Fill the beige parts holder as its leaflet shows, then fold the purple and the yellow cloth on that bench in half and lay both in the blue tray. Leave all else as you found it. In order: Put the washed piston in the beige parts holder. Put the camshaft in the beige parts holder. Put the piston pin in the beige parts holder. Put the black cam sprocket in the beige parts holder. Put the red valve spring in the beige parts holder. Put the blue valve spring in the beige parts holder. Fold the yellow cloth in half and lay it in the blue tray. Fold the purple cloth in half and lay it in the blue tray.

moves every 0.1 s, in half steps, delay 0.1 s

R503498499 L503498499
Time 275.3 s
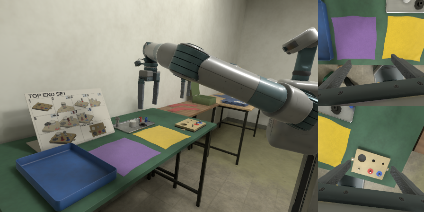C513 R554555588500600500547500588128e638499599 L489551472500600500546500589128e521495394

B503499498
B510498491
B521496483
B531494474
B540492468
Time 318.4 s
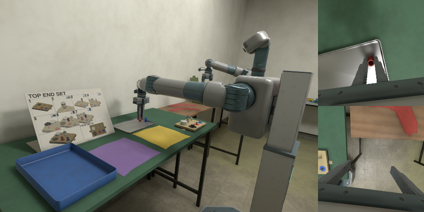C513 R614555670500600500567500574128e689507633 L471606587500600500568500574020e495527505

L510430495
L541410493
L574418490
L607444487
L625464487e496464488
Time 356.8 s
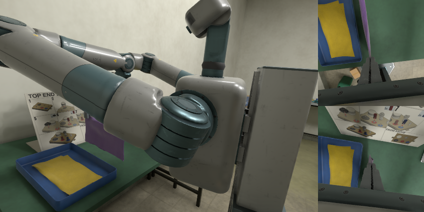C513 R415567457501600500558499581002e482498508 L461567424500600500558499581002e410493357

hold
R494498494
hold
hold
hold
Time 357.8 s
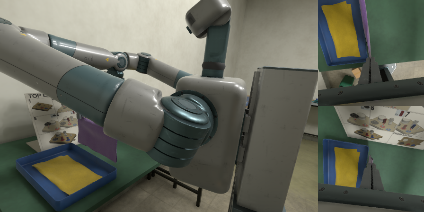C513 R412567454500600500558500581002e480498505 L458567421500600500558500582002e409493353

hold
hold
hold
R499502496 L499502496
R488514479 L487516476500502500500
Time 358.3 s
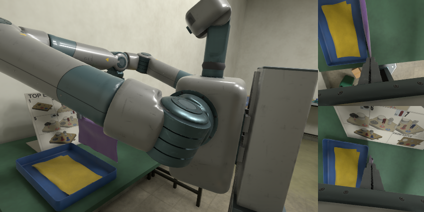C513 R412567454500600500558500581002e480498505 L458567421500600500558500582002e409494353

R476530460500502500500 L474532455
R464546441 L459546435500504500500
R457556430501504503500 L454554426e475546415
R453562428 L452560426e478548412
R452562432 L453562428
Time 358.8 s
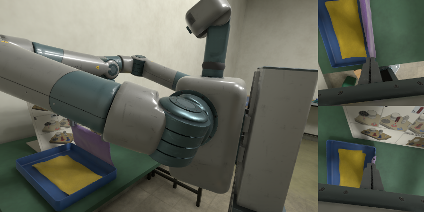C513 R404576444500600501559499580002e471503496 L450576410500600500559500580002e404501339

R455566435 L454566433
R454566437 L455566435
R456566438 L456566438
R458564439 L458564439
R461562444 L461562444
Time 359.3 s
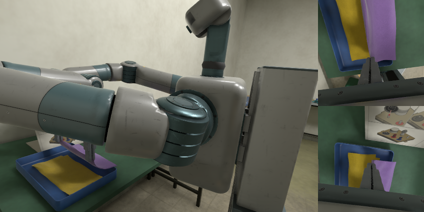C513 R395590431500600500560500580002e462513482 L440590397501600500559500580002e402512322

R464562447 L462562444e506544430
R464558451 L465560449
R467558454 L467556454
R470552458 L470552458
R475548462500500500514 L473548463499502502514
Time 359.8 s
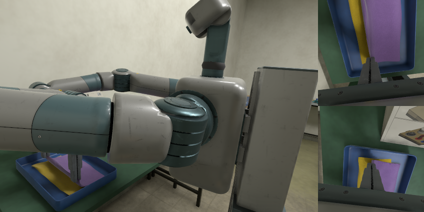C513 R387603420500600500560500580002e456522469 L433602386501600500559500580002e403521308

R481530470 L479530469
R485514476500500500503 L485514476499500502513
R485496478 L485498478
R483490475 L485490476
R488490481 L488490481500500500500
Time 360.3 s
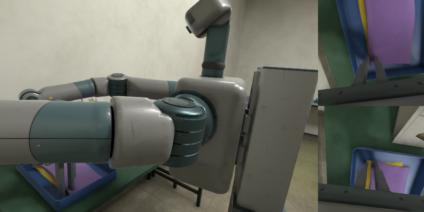C513 R383606414500600501560499580020e454526460 L429606380500600500560500580020e405524301

hold
hold
hold
hold
hold
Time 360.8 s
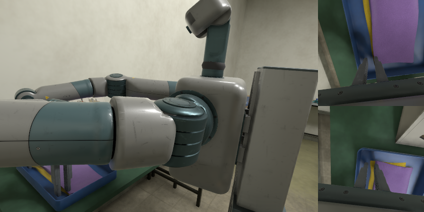C513 R382606413500600501560499580020e453526457 L427605379500600500560500580020e406523299

R503498499
hold
hold
L503498503
hold
hold
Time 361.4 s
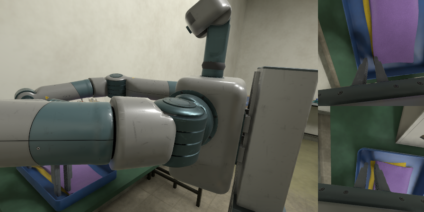C513 R382606413500600501560499580020e453526457 L427605379500600500560500580020e406523299

hold
R504466501 L504468501
R506434502499500502511 L506436502500500500511e504458495
R515400505e507438517 L515404505
R529388513500500500523e512428527 L528390512500500500522
R548390521 L546390520
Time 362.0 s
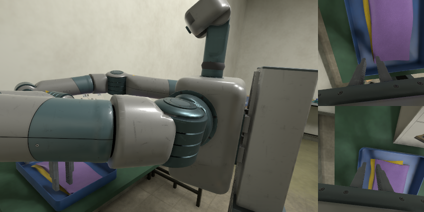C513 R382596413499600500560500580045e455517460 L428596379500600500560500580045e407515299

R562396528498500499523 L560396528500500500522
R573402532 L571402534
R575404533500500500513 L573406534500500500514
R570414529 L568416530
R560428523501500498500 L557432524498500499500e505442546
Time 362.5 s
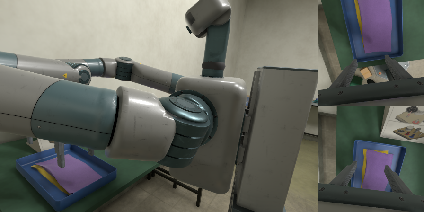C513 R395575419499600500560500580090e461503475 L440575385499600501560500580090e407501309

R539454516 L537456515
hold
L508492503
hold
hold
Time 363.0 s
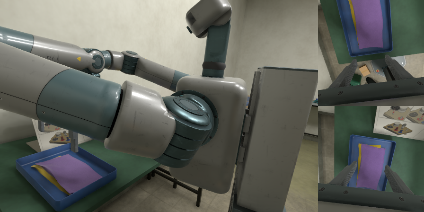C513 R401568421500600500560500580090e464499479 L446568388500600500560500580090e407495313

hold
hold
hold
R505498504 L503498503
hold
hold
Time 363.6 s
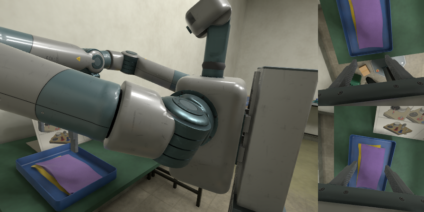C513 R401568421500600500560500580090e464499479 L446568388500600500560500580090e407495313

hold
hold
hold
hold
hold
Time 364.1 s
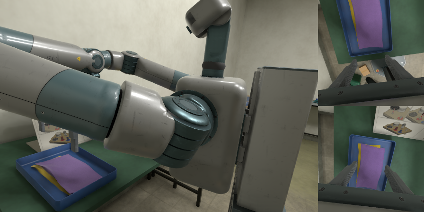C513 R401568422500600500560500580090e464499479 L446568388500600500560500580090e407495313

hold
hold
hold
hold
hold
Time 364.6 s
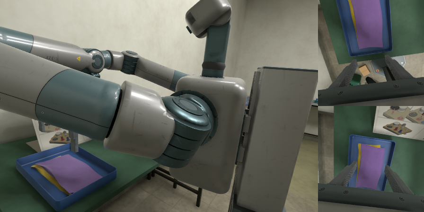C513 R401568422500600500560500580090e464499479 L446568388500600500560500580090e407495313

done
